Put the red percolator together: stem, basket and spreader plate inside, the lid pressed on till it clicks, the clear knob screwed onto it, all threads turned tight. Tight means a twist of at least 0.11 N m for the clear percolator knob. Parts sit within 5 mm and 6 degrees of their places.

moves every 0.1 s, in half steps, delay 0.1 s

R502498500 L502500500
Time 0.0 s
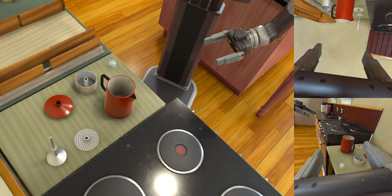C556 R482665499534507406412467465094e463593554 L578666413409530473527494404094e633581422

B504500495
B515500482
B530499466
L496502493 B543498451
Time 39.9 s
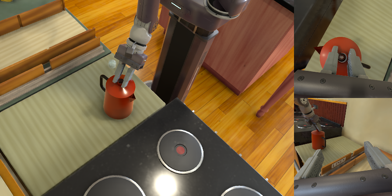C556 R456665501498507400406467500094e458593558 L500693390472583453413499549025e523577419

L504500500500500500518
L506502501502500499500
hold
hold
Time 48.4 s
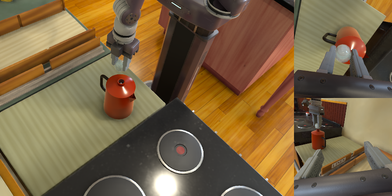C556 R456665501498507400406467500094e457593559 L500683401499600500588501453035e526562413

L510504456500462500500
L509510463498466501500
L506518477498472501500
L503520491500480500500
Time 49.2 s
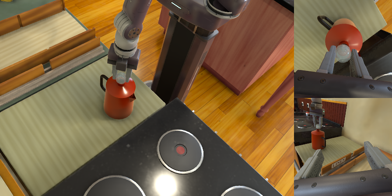C556 R456665501498507400406467500094e457593559 L502687392499600500599501484035e526566406

L504502502
L504506502
L505508504
L505508504
L504510502
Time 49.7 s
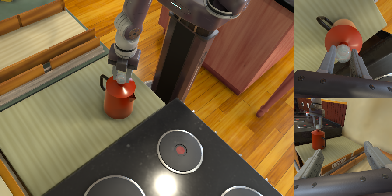C556 R456665501498507400406467500094e457593559 L502688393499600500599501484035e526567406

L503510501
L503510501
L502510499
L502510499
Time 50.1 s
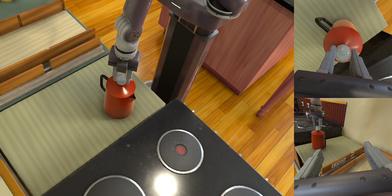C556 R456665501498507400406467500094e457593559 L502690393499600500599501484035e525569406

L502510499
L503498501
hold
hold
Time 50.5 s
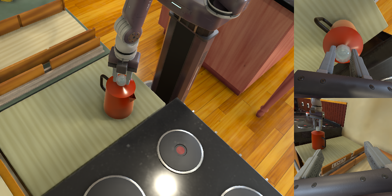C556 R456665501498507400406467500094e457593559 L502691393499600500599501484035e525570405

hold
hold
hold
L502500499498528501500
L502500499498558501500
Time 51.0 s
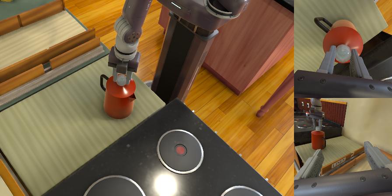C556 R456665501498507400406467500094e457593559 L502691393500600500599500484035e525570405

L502502499498584501500
L503502498498602501500
L503502498498610501500
L503502498498610501500
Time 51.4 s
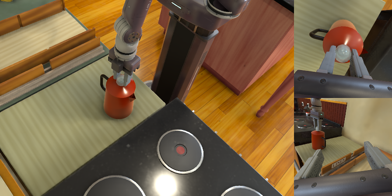C556 R456665501498507400406467500094e457593559 L502691393500600500574500433035e525570405

L503502498498612501500
L503502498498612501500
L503502498498612501500
L502502499498612501500
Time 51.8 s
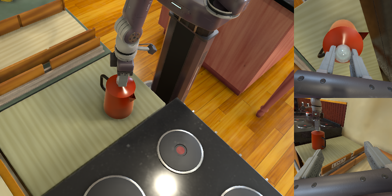C556 R456665501498507400406467500094e457593559 L503692393499600500502500400035e525570405

L502502499498612501500
L502502499498614501500
L502502499498612501500
L502502499498612501500
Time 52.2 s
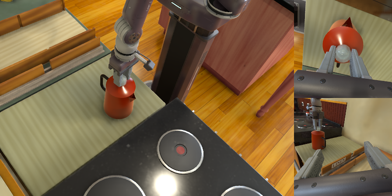C556 R456665501498507400406467500094e457593559 L502692393499600500429500430035e525570405

L502502499497612502500
L502502499497612502500
L502502499498614501500
L502502499498610501500
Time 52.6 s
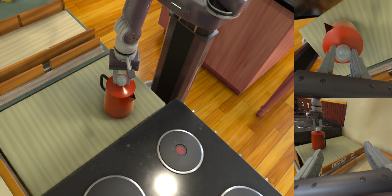C556 R456665501498507400406467500094e457593559 L502692393500600500400500504035e525570405

L503502501498594501500
L503502501498572501500
L504500500499542503500
hold
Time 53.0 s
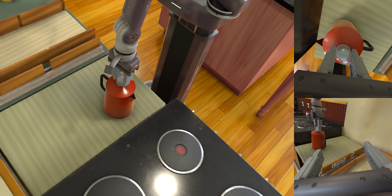C556 R456665501498507400406467500094e457593559 L502692393500600500425500567035e525570405

hold
hold
L502502499500500500513
hold
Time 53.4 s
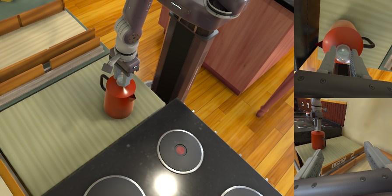C556 R456665501498507400406467500094e457593559 L502692393499600500430500571035e525570405

hold
L503498501
L503498501500486500500
L503498501500460500500
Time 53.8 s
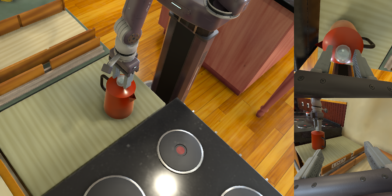C556 R456665501498507400406467500094e457593559 L502692393499600500430500571048e525571405

L502498499501430502500
L502498499501406502500
L502500499500394500500
L503500501500390500500
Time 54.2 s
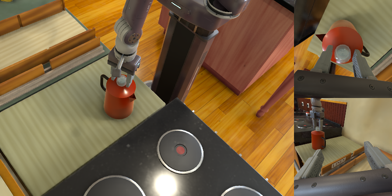C556 R456665501498507400406467500094e457593559 L502692393499600500405499533048e525570405

L503498501500388500500
L503498501501388502500
L502498499501390502500
L503500498500388500500
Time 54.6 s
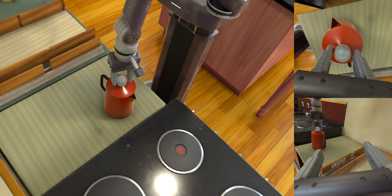C556 R456665501498507400406467500094e457593559 L502692393499600500411499454048e525571405

L502500499502388499500
L503498501501388502500
L503498501501388502500
L503498501501388502500
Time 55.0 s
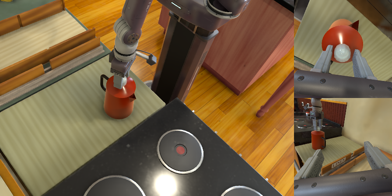C556 R456665501498507400406467500094e457593559 L502692393499600500473499404048e525571405

L503500501502388499500
L503500501502388499500
L502498499501388502500
L504498500501390502500
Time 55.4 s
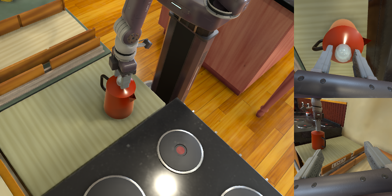C556 R456665501498507400406467500094e457593559 L502692393500600500552500415048e525571405

L504498500501388502500
L503500501500388500500
L502500499500388500500
L502498499501390502500
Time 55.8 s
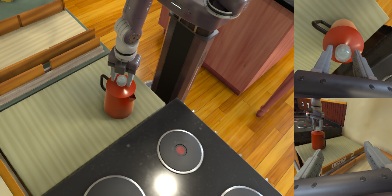C556 R456665501498507400406467500094e457593559 L502692393499600500598501480048e525571405

L503498501501390502500
L503498501501388502500
L503500501501388502500
L503500501500388500500
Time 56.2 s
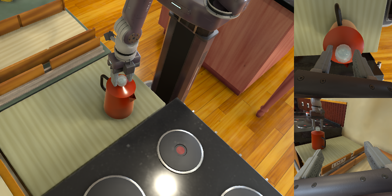C556 R456665501498507400406467500094e457593559 L502692393499600500582501557048e525571405

L502498499500390500500
L502498499501390502500
L504498500501398502500
L504498500500414500500
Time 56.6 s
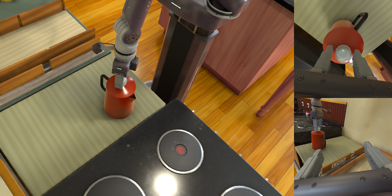C556 R456665501498507400406467500094e457593559 L502692393499600500515501599048e525571405

L502498499500442500500
L500500500500474500500
hold
L503498501500500500500
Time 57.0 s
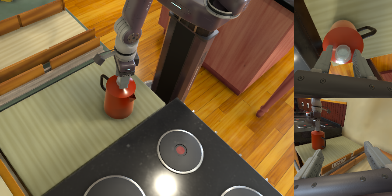C556 R456665501498507400406467500094e457593559 L502692393500600500471500596048e525571405

hold
L504498500501500502460
L503500498501500502460
L502500499500500500465
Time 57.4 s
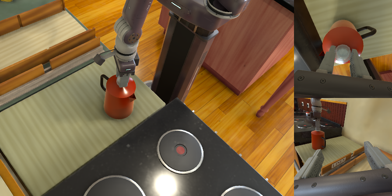C556 R456665501498507400406467500094e457593559 L502692393499600500470500595035e525571405

hold
L503500501500516500500
L503500501500540500500
L503502501500568500500
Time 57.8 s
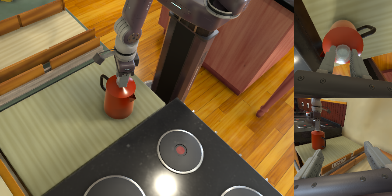C556 R456665501498507400406467500094e457593559 L502692393499600500478500598035e525571405

L503504501500594500500
L503504501500608500500
Re499500498 L502504499500612500500e492500495
L503504498498610501500
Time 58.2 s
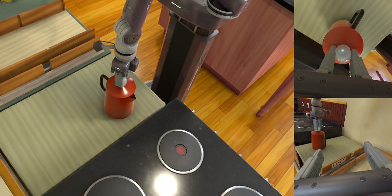C556 R456665501498507400406467500094e457593559 L502692393499600500545500589035e525571405

L503504498498610501500
L502504499497612499500
L502504499498612501500
L503504498498612501500
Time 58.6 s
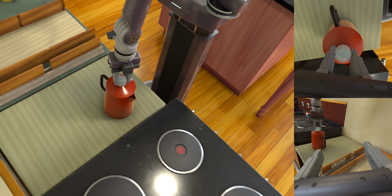C556 R456665501498507400406467500094e457593559 L502692393500600500596500528035e524571405

L503504498498612501500
L502504499498612501500
L502504499498612501500
L501504497498612501500
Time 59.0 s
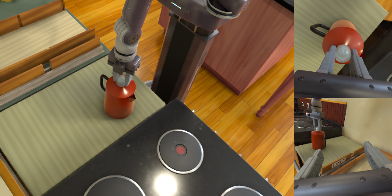C556 R456665501498507400406467500094e457593559 L502692393500600500587500450035e524571405

L501504497498612501500
L502504499498612501500
L502504499498612501500
L500504500498612501500
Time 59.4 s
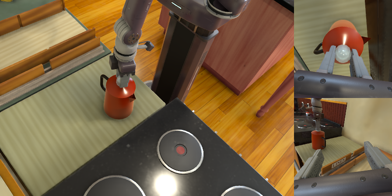C556 R456665501498507400406467500094e457593559 L502692393500600500522500403035e524571405

L500504500498612501500
L502504499498612501500
L502504499498612501500
L502504499498612501500
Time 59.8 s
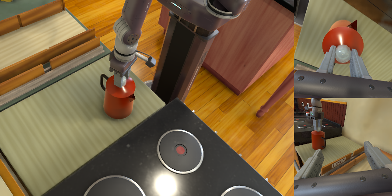C556 R456665501498507400406467500094e457593559 L502692393500600500444500417035e524571405

L502504499499612503500
L502504499498612501500
L502504499498612501500
L503504501501614502500
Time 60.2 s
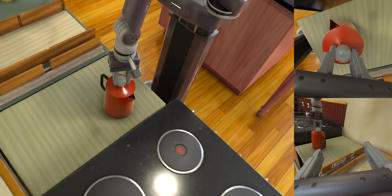C556 R456665501498507400406467500094e457593559 L502693393500600500401500483035e524571405

L504504500498614501500
L504502500498602501500
L503502498500584500500
L503502498500558500500
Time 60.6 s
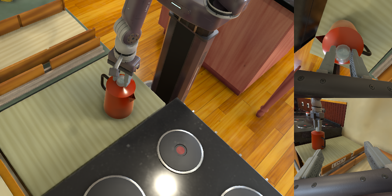C556 R456665501498507400406467500094e457593559 L502693393500600500417500556035e524571405

L502502499501528502500
hold
hold
hold
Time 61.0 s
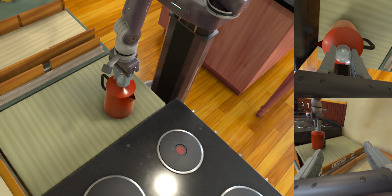C556 R456665501498507400406467500094e457593559 L502693393500600500430500571035e524571405

L502500499500500500500
hold
hold
hold
L502500499500500500513
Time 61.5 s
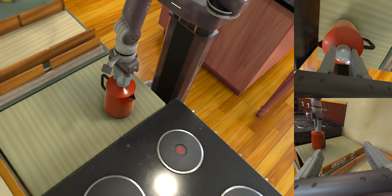C556 R456665501498507400406467500094e457593559 L502693393500600500430500571035e524571405

hold
hold
hold
L503498501500490500500
L503500501501464502500
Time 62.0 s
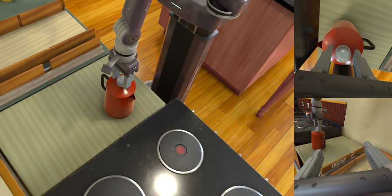C556 R456665501498507400406467500094e457593559 L502693393500600500430500571048e524571405

L503500501499436503500
L504500500500412500500
L503500501500396500500
L502500499500390500500
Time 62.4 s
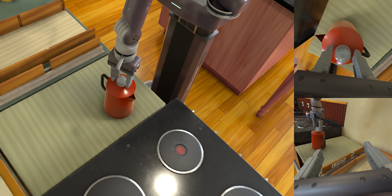C556 R456665501498507400406467500094e457593559 L502693393499600500407499536048e524571405

L502498499501388502500
L503498498501388502500
L503498501500390500500
L503500501500390500500
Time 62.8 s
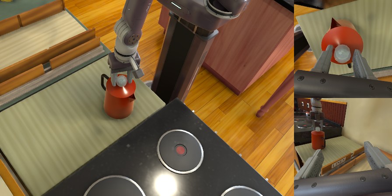C556 R456665501498507400406467500094e457593559 L502693393499600500410499457048e524571405

L503500501501388502500
L502498499501388502500
L502498499503388501500
L502498499503388501500
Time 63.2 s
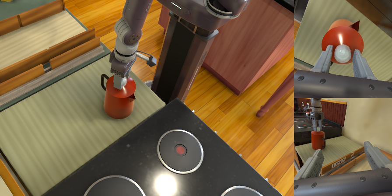C556 R456665501498507400406467500094e457593559 L502693393499600499469499405048e524571405

L503500501500390500500
L503498501500390500500
L503498501501388502500
L503498498501388502500
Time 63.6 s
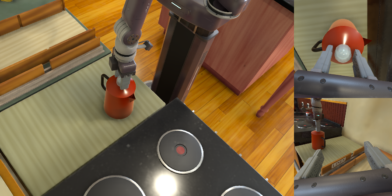C556 R456665501498507400406467500094e457593559 L502693393500600499548500412048e524571405

L503500498501388502500
L503500501501388502500
L503498501502390499500
L503498501502390499500
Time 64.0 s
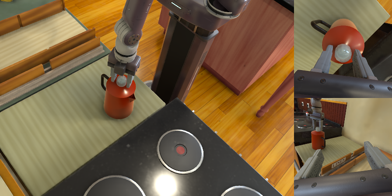C556 R456665501498507400406467500094e457593559 L502693393499600499597501476048e524571405

L502500499501390502500
L503500501501388502500
L503498501500390500500
L502498499500390500500
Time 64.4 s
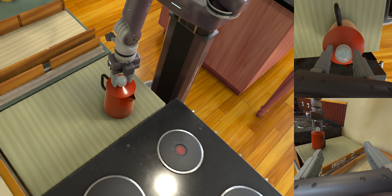C556 R456665501498507400406467500094e457593559 L502693393499600500584501554048e524572405

L502498499501390502500
L503498501501388502500
L503498501500394500500
L503500501500412500500
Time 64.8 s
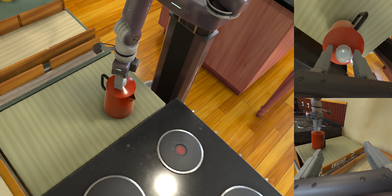C556 R456665501498507400406467500094e457593559 L502693393499600500519500598048e525571405

L502500499500436500500
L502498499500468500500
hold
hold
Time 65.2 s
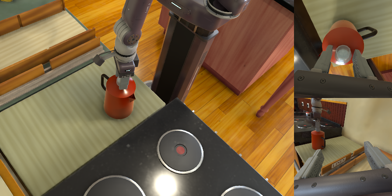C556 R456665501498507400406467500094e457593559 L502693393500600500472500596048e524571405

L503500501500500500460
L503500501500500500460
L504498500500500500460
hold
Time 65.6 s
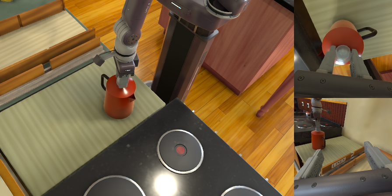C556 R456665501498507400406467500094e457593559 L502693393500600500471500596035e524571405

L502498499500502500500
L502500499500522500500
L502500499498546501500
L503502501498572501500
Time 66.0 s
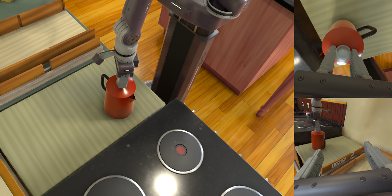C556 R456665501498507400406467500094e457593559 L502693393500600500482500598035e524571405

L503502501500592500500
L503504498500602500500
L503504498498606501500
L503504498498606501500
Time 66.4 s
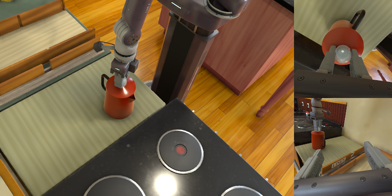C556 R456665501498507400406467500094e457593559 L502693393499600500547500588035e524572405

L502504499498606501500
L502504499498604501500
L502504499498606501500
L502504499498604501500
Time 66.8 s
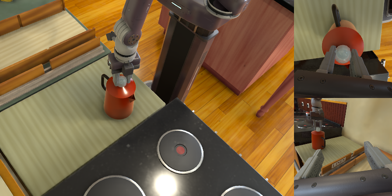C556 R456665501498507400406467500094e457593559 L502693393500600500595500531035e524572405

L502504499498606501500
L502504499498606501500
L501504497498606501500
L501504497498606501500
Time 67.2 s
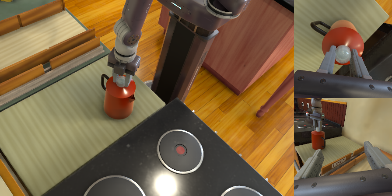C556 R456665501498507400406467500094e457593559 L502693393500600500590500456035e524572405

L502502499498604501500
L502502499498604501500
L502502499498604501500
L502502499499592503500
